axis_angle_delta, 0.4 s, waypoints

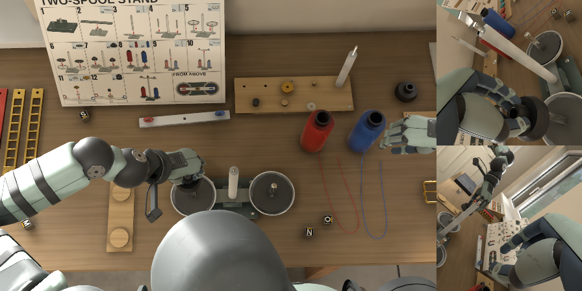R 381 -284 1072, 8 42 -90, 20 88 43, 7, tips 13 25 104, 13 53 106, 6 36 62, -9 33 55. L 377 95 931, 1 1 -100, -44 90 0, 17, tips 13 -25 104, 18 -52 105, 4 -55 105, -10 -48 102. Base. Camera 77 30 1935, 35 0 -94, -3 -100 -1

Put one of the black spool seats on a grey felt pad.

right position: 0.0 0.1 0.0; gripper: 0.8; thumb: 0.0 0.0 0.0; index: 0.0 0.0 0.0; middle: 0.0 0.1 -0.1; ring: 0.0 0.0 0.0
left position: -0.7 -0.8 -1.2; rotation: -0.12 0.67 -0.73 0.5; gripper: 0.2; thumb: 0.1 -1.1 -0.3; index: -0.1 0.7 -0.3; middle: 0.0 0.5 -0.2; ring: 0.0 -0.1 0.0
base: 0.0 0.0 0.0
